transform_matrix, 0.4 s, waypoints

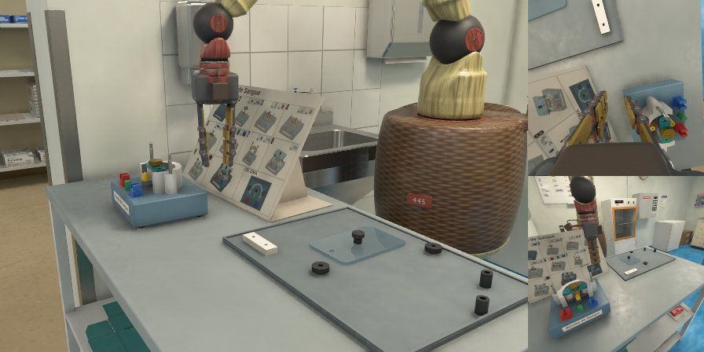R 563 -330 142, 0 -1 -100, 83 -55 0, 36. Camera 1337 393 401, -76 -58 -28, -61 79 0
matrix: 0.551 0.835 0.002 0.563 0.835 -0.551 -0.006 -0.330 -0.004 0.005 -1.000 0.142; gripper: 0.036

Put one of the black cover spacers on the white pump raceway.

matrix: 0.755 0.656 -0.001 0.560 0.656 -0.755 -0.001 -0.181 -0.002 0.000 -1.000 0.126
